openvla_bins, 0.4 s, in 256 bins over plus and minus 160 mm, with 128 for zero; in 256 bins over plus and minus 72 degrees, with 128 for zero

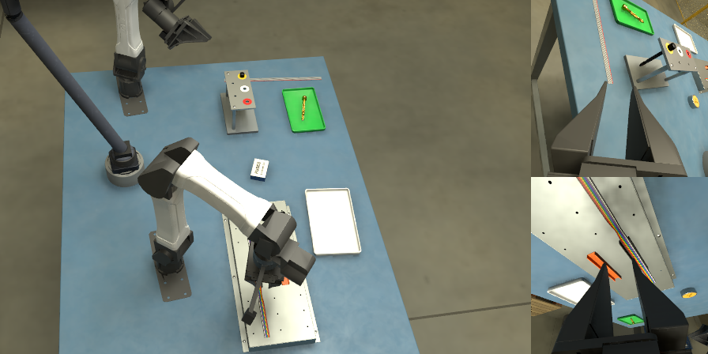R -7 237 1428, -3 31 95, -99 -14 1, 28. L -175 -415 1917, 75 66 10, -21 37 -90, 28. Camera 1384, 7 -61 -79

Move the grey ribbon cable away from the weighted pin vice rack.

128 128 128 128 128 128 95 149 128 129 168 157 155 95
